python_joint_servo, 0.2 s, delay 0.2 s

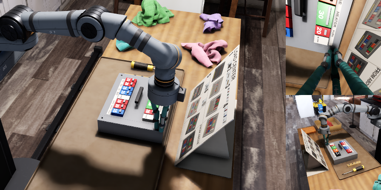R joints -12 19 70 43 -23 79 5, 719 -28 920, 0 0 -100, 56 83 0, 10. Torso joints 831. Base. Camera 836 -934 1837, -15 75 -65, 97 22 3
arm.servo_j([-0.215, 0.335, 1.221, 0.751, -0.395, 1.386, 0.081])
arm.gripper.move(0.010)
torso.move(0.831)
base.move(0.000, 0.000, 0.000)

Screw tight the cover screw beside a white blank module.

arm.servo_j([-0.339, 0.493, 1.285, 0.613, -0.428, 1.473, 0.976])
arm.gripper.move(0.007)
torso.move(0.832)
